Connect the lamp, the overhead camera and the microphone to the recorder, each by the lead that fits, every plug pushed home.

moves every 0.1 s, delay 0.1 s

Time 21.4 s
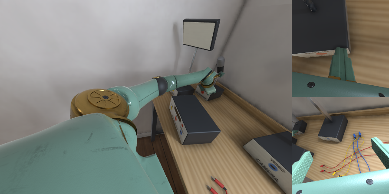C539 R597522182553555565560530426110e565554110 L610605390552579532510532406004e513562349 E568539

hold
hold
L500502501
L499502501
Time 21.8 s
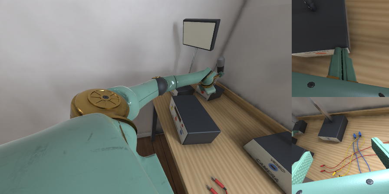C539 R597522182553555565560530426110e565554110 L610606390552579532510531406000e513562349 E568539

L498503501
L495508501
L494512502
L496516502
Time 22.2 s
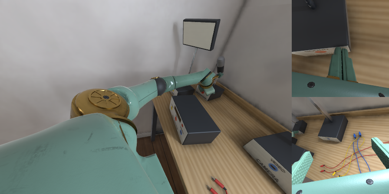C539 R597522182553555565560530426110e565554110 L608608390552579532510532406000e511563349 E568539

L500513500
L503506499
L506500498
L508498498
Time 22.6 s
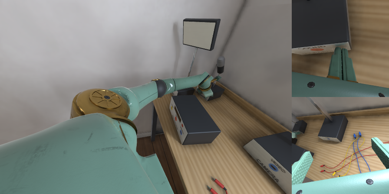C539 R597522182553555565560530426110e565554110 L609612390552579532510531406000e512565348 E568539

L510498498500500500500
L512497498
L513497498
L513497499
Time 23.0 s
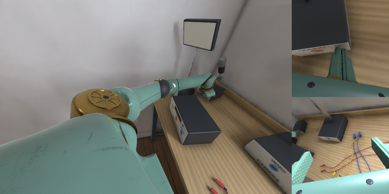C539 R597522182553555565560530426110e565554110 L611612389550580532511531405000e516564346 E568539

L513497500
L512497500
L510497500
hold
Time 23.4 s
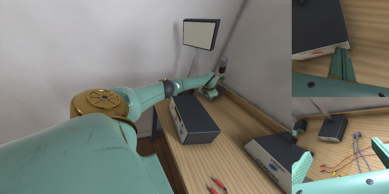C539 R597522182553555565560530426110e565554110 L615612388550580532510531405000e520563344 E568539

hold
hold
L496498502
L488496504
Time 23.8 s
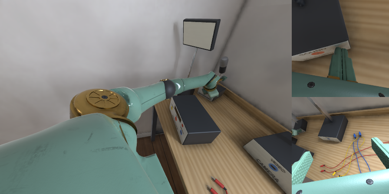C539 R597522182553555565560530426110e565554110 L615611388551580532510531405000e521562343 E568539

L481487504
L477476503
L471472499
L467473495499501500500
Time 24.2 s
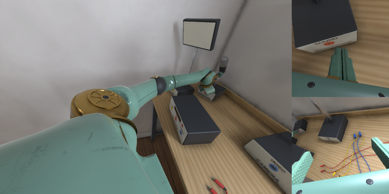C539 R597522182553555565560530426110e565554110 L607604390552579532511532406000e511562350 E568539

L462474491498501500500
L459476486497501501500
L458478483
L458478481498501501500
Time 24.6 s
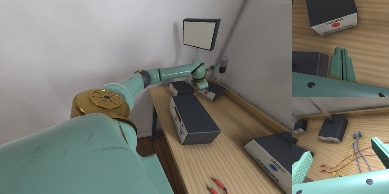C539 R597522182553555565560530426110e565554110 L590593385552580530510530405000e493558358 E568539

L458480480
L458481479
L458482478
L458482478
